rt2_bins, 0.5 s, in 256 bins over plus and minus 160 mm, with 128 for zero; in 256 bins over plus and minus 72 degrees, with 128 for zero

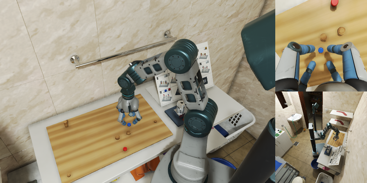R 427 -167 71, -1 0 -100, 99 -14 -1, 54, tips 0 -37 157, 37 0 157, 0 36 157, -36 0 157. Base. Camera 55 463 916, 34 -66 -67, -88 -47 2

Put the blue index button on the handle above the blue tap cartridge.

0 128 128 121 128 128 128 204 128 137 128 119 128 128 128 118 128 137 128 128 128 128 128
